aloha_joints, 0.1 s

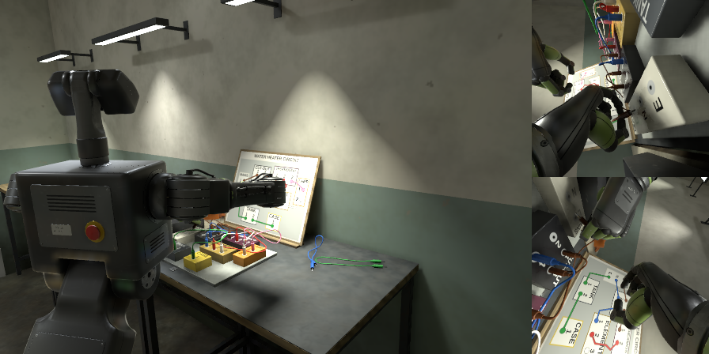R joints 78 27 -92 105 4 -77 22, 608 -87 183, 71 -55 -43, 65 76 10, 12, tips 17 28 106, 17 67 108, 6 44 75, -10 40 66, -22 39 59. L joints 63 30 -75 70 116 -28 -114, 646 41 68, 74 -27 -62, 26 96 -12, 0, tips 18 -35 106, 22 -56 108, 7 -45 63, -10 -43 56, -22 -42 51. Torso joints 398. Base. Camera -681 -569 564, 95 22 -21, 22 -97 -4
[1.104, 0.516, -1.310, 1.218, 2.020, -0.491, -1.983, 0.00, 0.018, -0.035, 0.106, 0.022, -0.056, 0.108, 0.007, -0.045, 0.063, -0.010, -0.043, 0.056, -0.022, -0.042, 0.051, 1.370, 0.471, -1.607, 1.834, 0.065, -1.349, 0.375, 0.13, 0.017, 0.028, 0.106, 0.017, 0.067, 0.108, 0.006, 0.044, 0.075, -0.010, 0.040, 0.066, -0.022, 0.039, 0.059, 0.398, 0.000, 0.000, 0.000]

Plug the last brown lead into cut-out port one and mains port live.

[1.105, 0.536, -1.320, 1.252, 2.008, -0.478, -1.959, 0.00, 0.020, -0.044, 0.102, 0.021, -0.047, 0.103, 0.007, -0.045, 0.063, -0.011, -0.043, 0.056, -0.022, -0.042, 0.051, 1.370, 0.471, -1.607, 1.834, 0.065, -1.349, 0.375, 0.13, 0.017, 0.028, 0.106, 0.018, 0.066, 0.107, 0.006, 0.043, 0.074, -0.010, 0.041, 0.066, -0.021, 0.039, 0.059, 0.398, 0.000, 0.000, 0.000]
